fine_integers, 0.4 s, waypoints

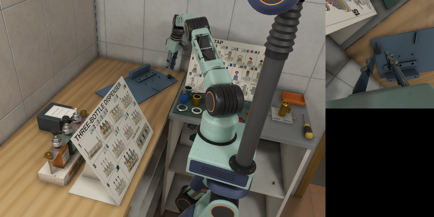R 397 -597 934, 12 -3 -99, 26 97 0, 36. Base. Camera -11 902 1722, 23 -79 -57, -95 -32 7
39661,-59685,93437,3996,29956,-190,3602,0,0,0

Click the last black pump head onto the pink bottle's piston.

39599,-60330,88965,4086,29946,-324,3602,0,-1,2
